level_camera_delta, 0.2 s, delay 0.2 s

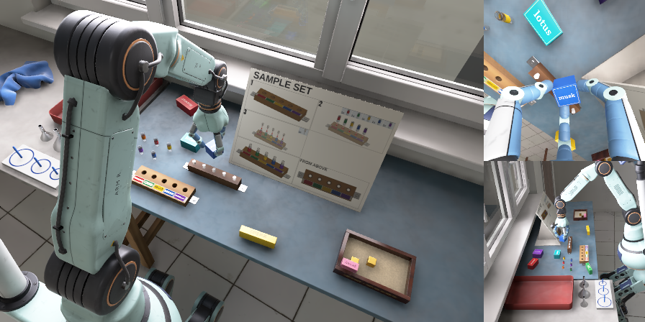R -71 732 644, 0 100 0, 100 0 -7, 43, tips 0 -29 147, 26 15 146, -26 15 146. Base. Camera 830, 2 78 62, 100 -2 0

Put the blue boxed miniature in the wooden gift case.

R562500434502523499485t500504499i495497498m505497498
